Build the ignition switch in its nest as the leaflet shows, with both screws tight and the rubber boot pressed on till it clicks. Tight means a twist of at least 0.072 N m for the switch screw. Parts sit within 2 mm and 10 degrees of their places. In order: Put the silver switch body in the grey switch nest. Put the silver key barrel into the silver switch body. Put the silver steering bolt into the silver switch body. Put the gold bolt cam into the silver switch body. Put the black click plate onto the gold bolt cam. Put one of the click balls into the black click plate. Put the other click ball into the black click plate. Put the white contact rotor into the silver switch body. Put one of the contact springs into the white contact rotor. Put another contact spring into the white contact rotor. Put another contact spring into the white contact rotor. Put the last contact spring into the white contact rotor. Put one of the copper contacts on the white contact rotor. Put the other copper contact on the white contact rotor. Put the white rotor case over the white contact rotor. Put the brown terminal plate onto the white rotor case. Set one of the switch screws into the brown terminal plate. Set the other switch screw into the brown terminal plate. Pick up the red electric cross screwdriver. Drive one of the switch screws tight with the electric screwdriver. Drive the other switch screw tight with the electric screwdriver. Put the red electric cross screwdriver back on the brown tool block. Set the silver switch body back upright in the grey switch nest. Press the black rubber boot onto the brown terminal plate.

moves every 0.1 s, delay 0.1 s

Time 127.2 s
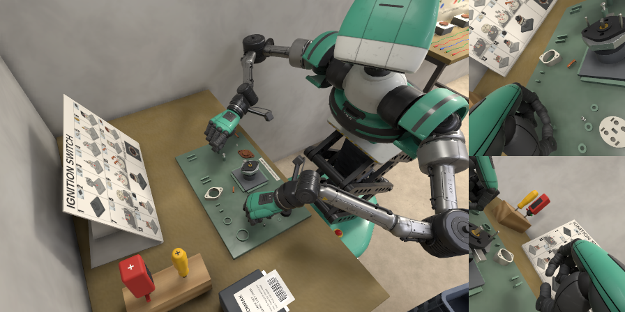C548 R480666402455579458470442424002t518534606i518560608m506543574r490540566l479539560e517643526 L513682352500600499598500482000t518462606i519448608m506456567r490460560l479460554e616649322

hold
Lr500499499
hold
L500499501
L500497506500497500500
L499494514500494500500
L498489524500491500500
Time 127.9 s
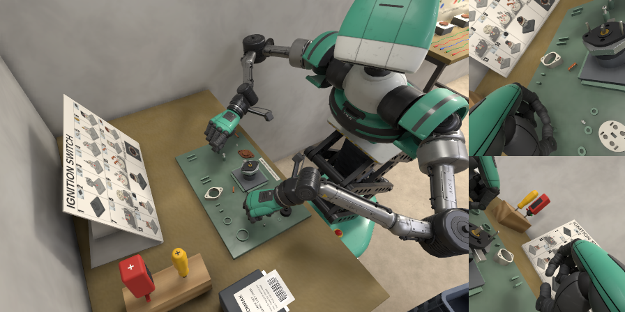C548 R480666402455579458470442424002t518534606i518560608m506543574r490540566l479539560e517643526 L513681354500600499599500486000t518462606i519448608m507456566r490459559l478459554e615648322

L497486534500488500500
L496483542500485499500
L495481546500483499500
L495480547500482500500
L496482544500483500500e462490517
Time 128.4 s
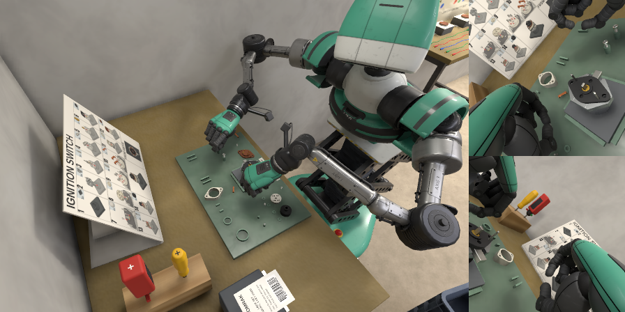C548 R480666402455579458470442424002t518534606i518560608m506543574r490540566l479539560e517643526 L511672374501600500599499512000t518462606i519448608m507456566r490459559l478459554e600647327

L497486535500486500500
L498490525500490500500
L498497514500495500500
L499503507500498500500
L500505502
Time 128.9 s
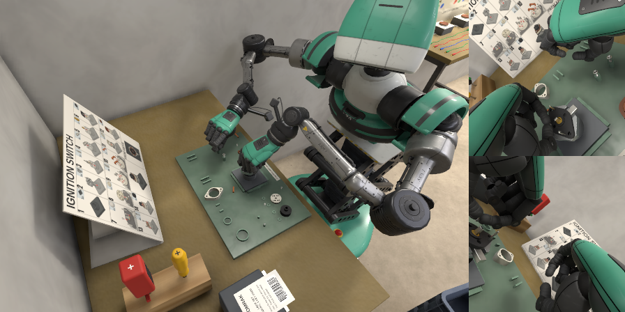C548 R480666402455579458470442424002t518534606i518560608m506543574r490540566l479539560e517643526 L509669386501600500596500528000t518462606i519448608m507456566r490459559l478459554e590644333

hold
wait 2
L500500501
L501502500
L501503500
L501502500
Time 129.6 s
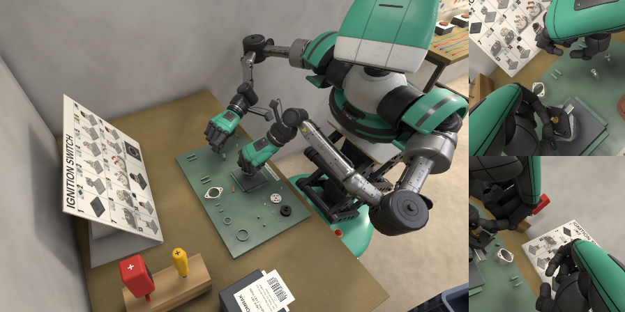C548 R480666402455579458470442424002t518534606i518560608m506543574r490540566l479539560e517643526 L510670386501600500596499528000t518462606i519448608m507456566r490459559l478459554e590645333

hold
hold
L500501500t500498499i500502499
Lt500499500i500501500
Lt500501500i500499500
Lt500502500i500498500
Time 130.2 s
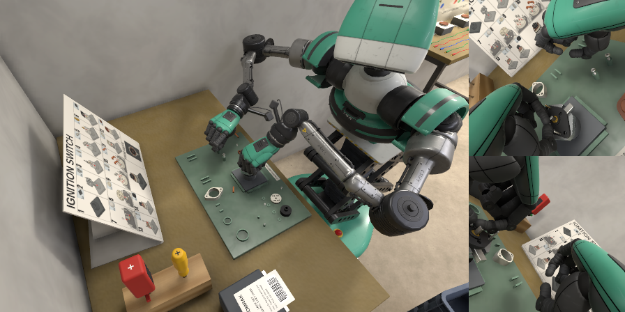C548 R480666402455579458470442424002t518534606i518560608m506543574r490540566l479539560e517643526 L510670386500600500596500528000t518462607i519448608m507456566r490459559l478459554e590645333

Lt500503500i500497501
Lt500502500i500496501
Lt500499500
Lt500499500i499496501
hold
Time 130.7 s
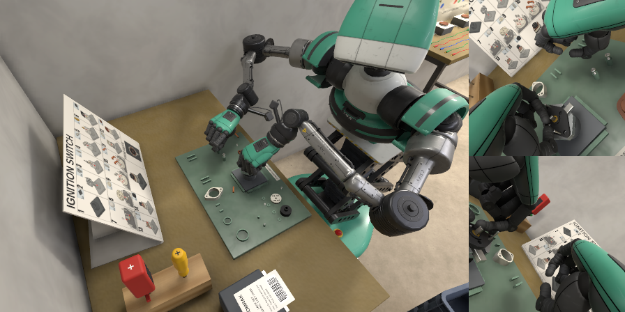C548 R480666402455579458470442424002t518534606i518560608m506543574r490540566l479539560e517643526 L510671386500600500596500528000t518464607i520445608m507456566r490459559l478459554e590645333

hold
hold
hold
Li500498502
hold
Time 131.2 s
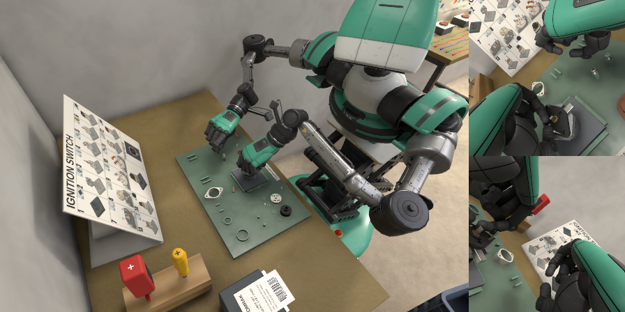C548 R480666402455579458470442424002t518534606i518560608m506543574r490540566l479539560e517643526 L510671386500600500596500528000t518464607i519444608m507456566r490459559l478459554e590645333

hold
L500500500
L501497496t500502500i499496502
L502494492500502500500
L503497484499507500500i500496500m500500501r500500501l500500501
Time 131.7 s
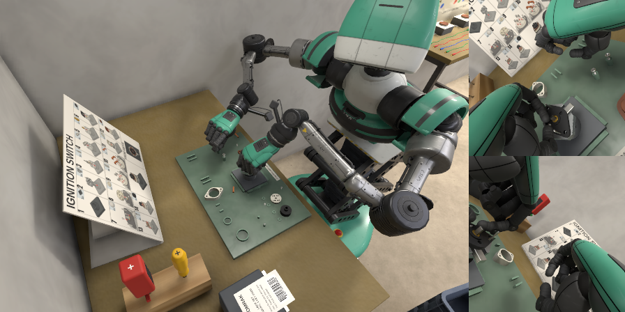C548 R480666402455579458470442424002t518534606i518560608m506543574r490540566l479539560e517643526 L510670385501600500596499528001t518465607i519441610m506456566r490459559l478459554e591645332

L504503477498512500500i500499499m500500504r500501503l500500502
L506508468497515499500i500501498m500500506r500501505
L507511462496517499500m500500505r500501505l500500502
L507512458496519500500m500500503r500500502
L508512458497519500500m500500502r500500502l500500502
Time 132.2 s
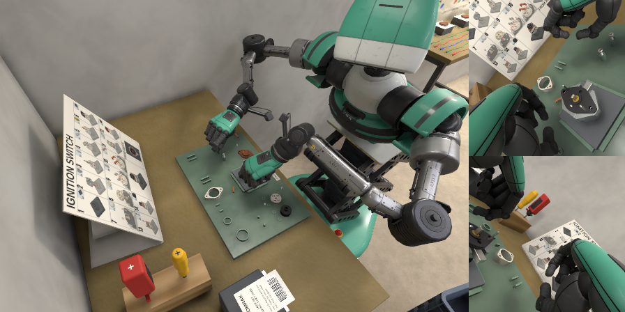C548 R480666402455579458470442424002t518534606i518560608m506543574r490540566l479539560e517643526 L512673370501600495600499504003t518466607i518440608m507457572r490460565l478459556e605646325

L508512458497519501500e534498488
L508512458496519501500
L507511461496517501500l501502502
L506509467497515501500
L504509478498510500500l500501501
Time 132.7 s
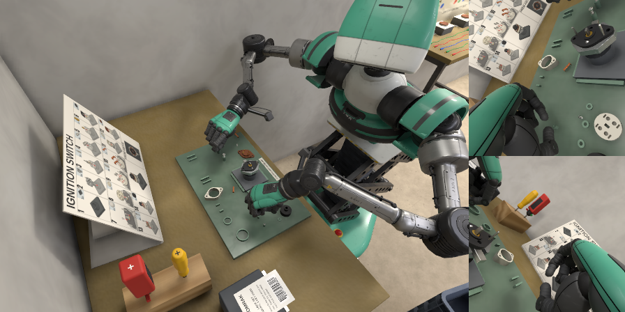C548 R480666402455579458470442424002t518534606i518560608m506543574r490540566l479539560e517643526 L516679350497599489596500472003t518466607i518440608m507457574r490460566l479461559e619646320

L503508489499505500500
L501505496
hold
Ll501500500
hold
